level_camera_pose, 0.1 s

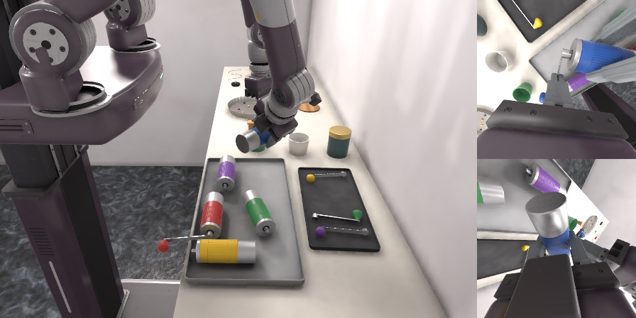R 63 394 782, -17 75 63, -54 -61 58, 47. L 70 394 860, 7 99 -8, -73 0 -68, 1. Base. Camera 576, 0 51 86, 100 1 0
R516599445483575563446439558047 L518599465507599492427500432001 B500500500

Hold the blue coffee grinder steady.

R516598446483575564446439558037 L517599465507599492426499433020
